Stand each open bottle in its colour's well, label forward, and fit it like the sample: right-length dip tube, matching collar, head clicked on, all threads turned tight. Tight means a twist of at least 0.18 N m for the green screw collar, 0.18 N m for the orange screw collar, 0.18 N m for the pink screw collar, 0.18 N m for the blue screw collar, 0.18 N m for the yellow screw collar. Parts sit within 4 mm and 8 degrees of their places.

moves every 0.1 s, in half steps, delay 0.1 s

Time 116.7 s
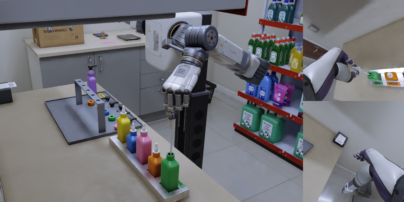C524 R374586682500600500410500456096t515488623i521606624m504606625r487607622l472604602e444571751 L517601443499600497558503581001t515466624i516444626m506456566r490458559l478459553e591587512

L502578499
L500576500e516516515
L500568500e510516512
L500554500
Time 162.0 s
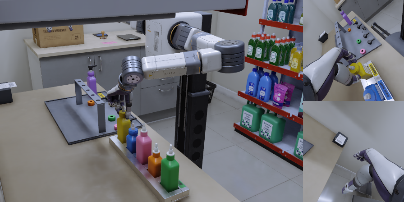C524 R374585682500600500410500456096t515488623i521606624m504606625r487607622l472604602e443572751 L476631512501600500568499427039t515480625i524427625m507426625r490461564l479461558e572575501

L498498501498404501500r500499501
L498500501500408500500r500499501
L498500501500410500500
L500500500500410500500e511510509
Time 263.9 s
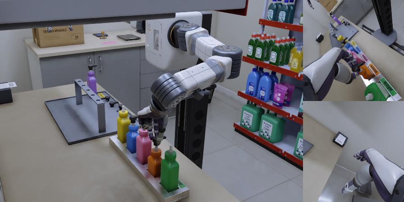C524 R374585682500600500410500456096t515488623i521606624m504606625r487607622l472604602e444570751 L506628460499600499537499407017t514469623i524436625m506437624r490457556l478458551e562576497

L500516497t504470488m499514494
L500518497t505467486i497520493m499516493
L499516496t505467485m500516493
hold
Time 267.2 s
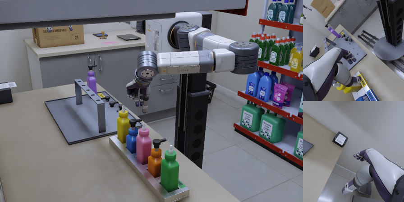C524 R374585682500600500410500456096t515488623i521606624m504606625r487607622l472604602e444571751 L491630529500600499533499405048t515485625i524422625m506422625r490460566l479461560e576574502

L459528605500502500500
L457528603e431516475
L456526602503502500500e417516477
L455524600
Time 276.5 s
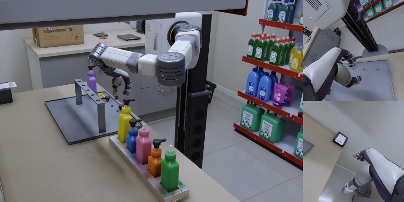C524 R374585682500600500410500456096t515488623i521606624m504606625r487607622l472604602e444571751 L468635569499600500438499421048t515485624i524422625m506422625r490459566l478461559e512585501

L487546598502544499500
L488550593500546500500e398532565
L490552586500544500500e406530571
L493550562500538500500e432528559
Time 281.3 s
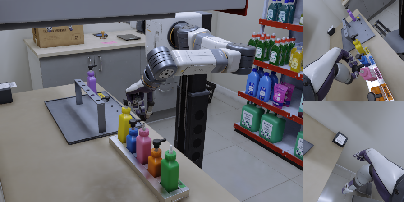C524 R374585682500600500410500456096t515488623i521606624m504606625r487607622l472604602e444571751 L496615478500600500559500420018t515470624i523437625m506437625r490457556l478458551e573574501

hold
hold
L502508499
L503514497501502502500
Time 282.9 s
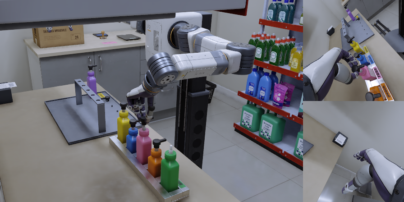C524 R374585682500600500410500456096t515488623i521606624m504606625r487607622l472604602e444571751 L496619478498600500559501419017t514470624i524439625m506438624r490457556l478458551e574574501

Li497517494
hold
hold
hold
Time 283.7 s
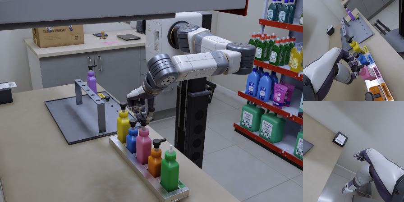C524 R374586682500600500410500456096t515488623i521606624m504606625r487607622l472604602e444571751 L496620478499600500559501420016t514469623i525439625m505437624r490457556l478458551e574574501

L500522494502488499500
L500524494502490499500
L502532493
L501538492500496497500
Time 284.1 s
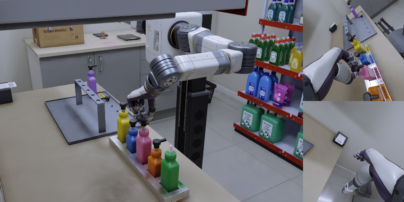C524 R374585683500600500410500456096t515488623i521606624m504606625r487607622l472604602e444571751 L496620478498600500565501424016t514469623i525439625m505438624r490457556l478458551e576574502

L501538492500498497500
hold
L502528493
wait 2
L500514497t504474490i497513496m500513496
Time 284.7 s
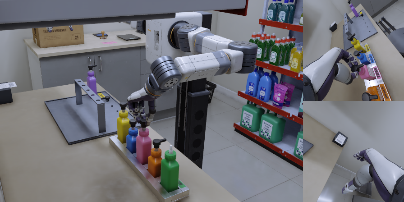C524 R374586683500600500410500456096t515488623i521606624m504606625r487607622l472604602e444571751 L496621478498600500565501424016t514469623i525439625m505437624r490457556l478458551e576574502

L498496501t501491498i499504499m500505499
L495470504t500501500i500499500m500499500
L492444512500502500500t500503500i500497500m500497500
L476432539500504500500t500504499i500495499m500495499
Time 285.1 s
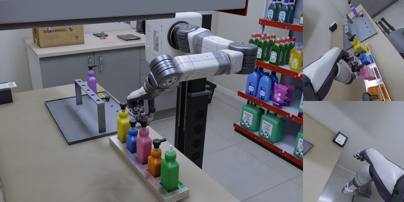C524 R374585681500600500410500456096t515488623i521606624m504606625r487607622l472604602e443572751 L496618478499600500565501424020t514471624i525437625m505436624r490457556l478458551e576574502

L460442569500506500500t501515500i500484500m501484500r500502503l501502503
L443470590t501513501i499485500m501487501r500503504l500501503
L437496595500504500500t501508501i499491500m501493501r500502506l501502505
L438514596502504499500i499498500l500501503
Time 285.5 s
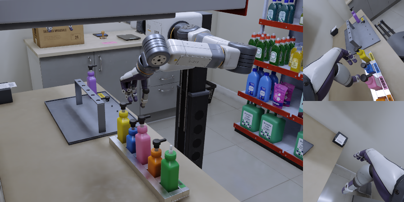C524 R374585682500600500410500456096t515488623i521606624m504606625r487607622l472604602e444571751 L487608492499600500563500422047t515484624i524422625m506422625r490460559l478459553e572574501

L441518599502504499500
L445520601501504502500r500500502l500500502
L448520601501504502500r500500502
L449522603501504502500r500500502
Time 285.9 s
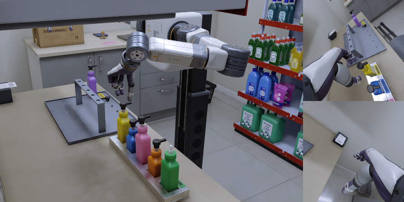C524 R374585682500600500410500456096t515488623i521606624m504606625r487607622l472604602e443571751 L475612513500600500560500420048t515485624i524422625m506422625r490460563l478460557e565576498

L450522604500504500500r500500502l501500502e450508485
L454522603500504500500
L457520606500504500500
L460520609501504502500
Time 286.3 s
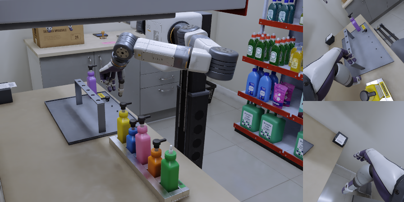C524 R374585682500600500410500456096t515488623i521606624m504606625r487607622l472604602e443572751 L465616534500600500558500419048t515485624i524422625m506422625r490460566l479460559e553579496

L460520609501504502500
L463522609501504502500
L464522608500504500500e412516502
L467520611500504500500e400512510
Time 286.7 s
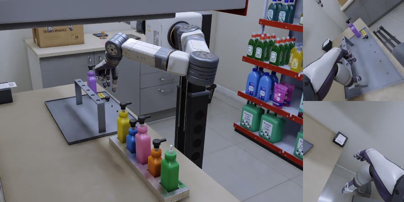C524 R374585682500600500410500456096t515488623i521606624m504606625r487607622l472604602e444571751 L456621560500600500555500417048t515485624i524422625m506422625r490460566l479460559e536582495

L467518611e401514514
L472520611501504502500e399516524
L474520613501504502500e397514531
L479522613500504500500e394516539
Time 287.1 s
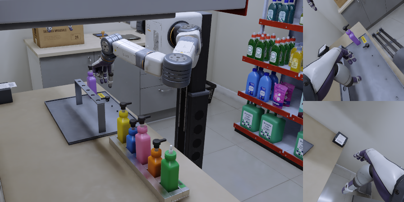C524 R374585682500600500410500456096t515488623i521606624m504606625r487607622l472604602e444571751 L450625583500600500553500415048t515485624i524422625m506422625r490460566l479460559e514585500

L481518612500504500500e397516547
L484520612501504502500e400518558
L485524614501504502500e405518561
L486534605501504502500e416526565
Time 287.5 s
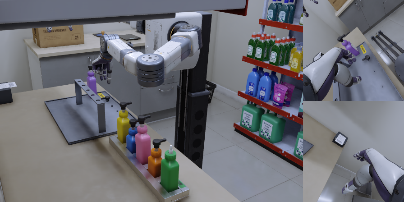C524 R374585682500600500410500456096t515488623i521606624m504606625r487607622l472604602e444572751 L447629604500600500551500414048t515485624i524422625m506422625r490460566l479460559e493589511

L488546590500504500500
L493568556
L499584520
L502584499
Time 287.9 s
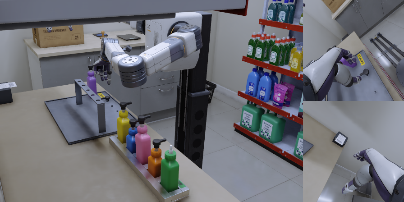C524 R374586682500600500410500456096t515488623i521606624m504606625r487607622l472604602e443572751 L444643619501600500549499413048t515485624i524422625m506422625r490460566l479460559e484597521

L502566496
L500538497
hold
hold
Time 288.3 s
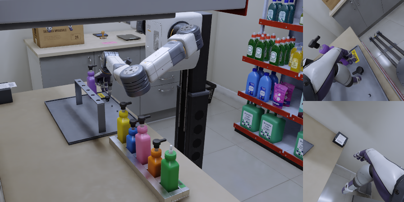C524 R374585682500600500410500456096t515488623i521606624m504606625r487607622l472604602e444572751 L445652619500600500549500413048t515485624i524422625m506422625r490460566l479460559e486603521

hold
hold
hold
hold
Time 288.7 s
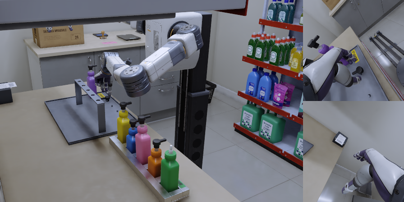C524 R374585682500600500410500456096t515488623i521606624m504606625r487607622l472604602e444572751 L445652619500600500549500413048t515485624i524422625m506422625r490460566l479460559e487602521

L500498500
hold
hold
hold
L500516500500502500500t500488500i500512500m500512500
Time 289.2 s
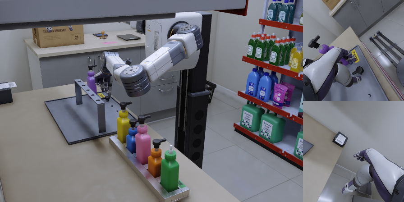C524 R374585682500600500410500456096t515488623i521606624m504606625r487607622l472604602e444572751 L445651619500600500549500413048t515485624i524422625m506422625r490460566l479460559e487602521

L500530500500504500500
L500536500500504500500t500488500i500512500m500512500
L500530500501504502500t500498500i500501500m500501500
L500520500t500495498i500503499m500503499r500500499
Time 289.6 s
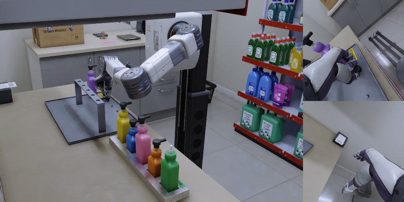C524 R374585682500600500410500456096t515488623i521606624m504606625r487607622l472604602e444572751 L445658619500600500546501411024t515473625i524434625m506434625r490460566l479460559e488605521

Lt501487496i499507498m500506497r500500497l500500498
Lt502479493i498512497m500511496
Lr500500497l501500497
L500496500r500500497
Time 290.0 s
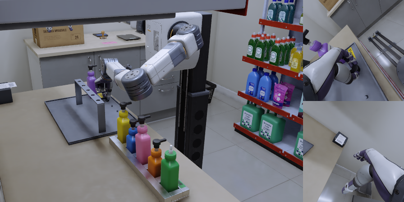C524 R374585682500600500410500456096t515488623i521606624m504606625r487607622l472604602e444572751 L445658619499600500546501411018t516470623i523436625m506437624r490460563l479460557e488606521

L503478497i499510497l501499498
L508460488t501482494r500500497l500500498
L524454461l500500498
L543460431r500499497l500500498e557460440
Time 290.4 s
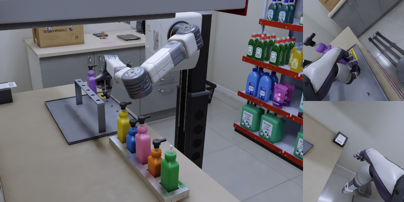C524 R374586682500600500410500456096t515488623i521606624m504606625r487607622l472604602e444572751 L447652616499600500546501411018t515469623i524436625m506437624r490460559l479460554e490602518

L556464412e582456426
L559466406r500499498l500499498
L561468405
L559468406499498498500
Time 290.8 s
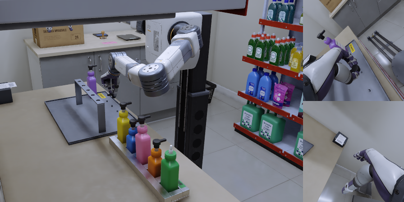C524 R374585682500600500410500456096t515488623i521606624m504606625r487607622l472604602e444572751 L459645596499600501546501411018t515469623i524436625m506437624r490459557l478459552e510594503

L558470408499496498500r500499499l500499499
L558468405499492498500
L556468403500486497500
L555470402500480497500r499499499
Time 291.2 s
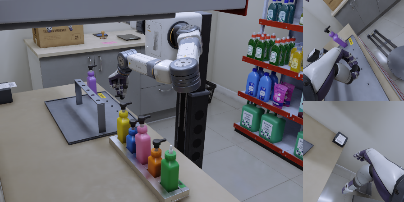C524 R374585682500600500410500456096t515488623i521606624m504606625r487607622l472604602e444572751 L472637575500600501553501415018t515469623i524436625m506437624r490458556l478458551e537586496

L551470400500472500500
L549468401500464500500
L548468400499452498500
L545468400499444498500
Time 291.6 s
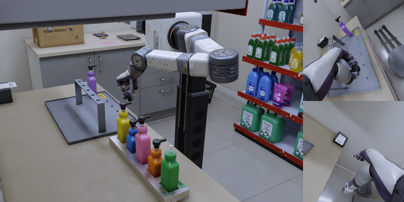C524 R374585682500600500410500456096t515488623i521606624m504606625r487607622l472604602e444572751 L482631554499600500575501434018t515469623i524436625m506437624r489457556l478458551e568577499

L543468397499438498500
L541468398500436500500e616474563
L540470399500436500500
L541468398500434500500
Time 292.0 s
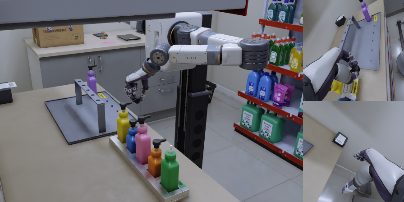C524 R374585682500600500410500456096t515488623i521606624m504606625r487607622l472604602e444571751 L489625536499600500595501468018t515469623i524436625m506437624r489457556l478458551e592571512

L543468397499434498500
L541468398499434498500
L540470399499436498500e538494541
L538470398500434500500e529498533
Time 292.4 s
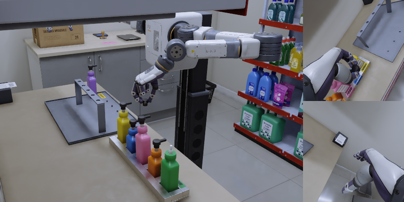C524 R374585682500600500410500456096t515488623i521606624m504606625r487607622l472604602e444571751 L498619515500600500599500515018t515469623i524436625m506437624r489457556l478458551e604568523

L534470399500436500500e517496520
L533470397499436498500e507494508
L530470400499436498500e496498495
L527470400497434500500
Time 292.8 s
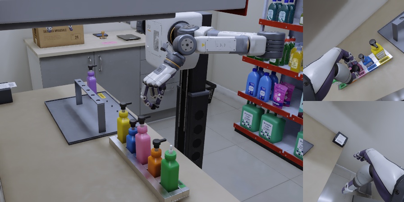C524 R374585682500600500410500456096t515488623i521606624m504606625r487607622l472604602e444571751 L505612494500600500582500557018t515469623i524436625m506437624r489457556l478458551e606568525

L524468397497434500500t502483495r500499500
L521472399499436498500
L520470398500436500500
L519472396500434500500
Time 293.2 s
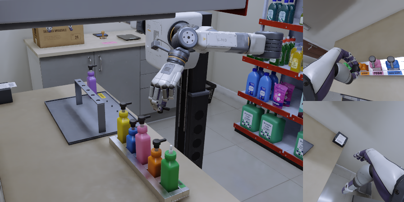C524 R374585682500600500410500456096t515488623i521606624m504606625r487607622l472604602e444571751 L511605470499600500542501591018t516470624i524436625m506437624r490457556l478458551e601567520

L520472398499434498500
L518478402499436498500
L516488409499434498500
L512506423499434498500
